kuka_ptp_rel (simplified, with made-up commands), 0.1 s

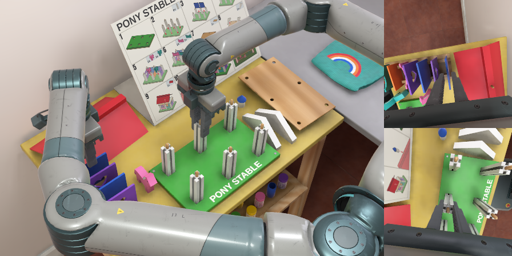R joints 85 11 -89 93 -96 90 -5, 582 37 829, 1 -1 -100, -100 6 -1, 24. L joints 91 41 -94 80 91 -86 -56, 702 314 850, 0 0 -100, 100 -9 0, 21. Torso joints 616. Base. Camera -26 666 1908, 45 -44 -78, -70 -71 0

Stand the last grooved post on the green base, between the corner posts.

R: PTP_REL {A1 -0.05, A2 -0.03, A3 -0.03, A4 -0.12, A5 -0.05, A6 -0.05, A7 -0.09}
R: GRIP(0.7)
